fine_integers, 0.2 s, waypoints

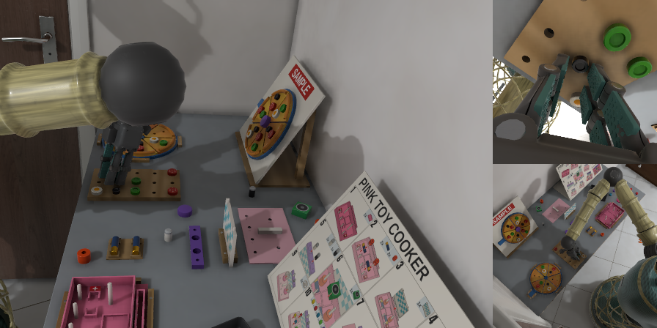R 530 -103 38, -29 -5 -95, 16 -99 0, 26. Camera 280 -1102 683, 47 73 -50, 87 -48 11
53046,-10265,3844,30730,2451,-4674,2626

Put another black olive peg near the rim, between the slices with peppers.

53038,-10253,3855,30732,2305,-4788,1281
